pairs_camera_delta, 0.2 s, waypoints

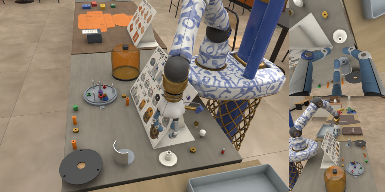R 86 121 791, -3 79 61, -67 44 -60, 36, tips 0 -26 147, 22 13 147, -23 13 147. Base. Camera 722, 4 -80 -60

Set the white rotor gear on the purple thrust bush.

position x=+4 y=+56 z=+35 rotation rx=-0.3 ry=+0.2 rz=+0.1 grip=+1 thumb thumb_x=+0 thumb_y=+1 thumb_z=+0 index index_x=+0 index_y=+0 index_z=+0 middle middle_x=+0 middle_y=+0 middle_z=+0 | base forward=+0 left=+1 turn_left=+0.0
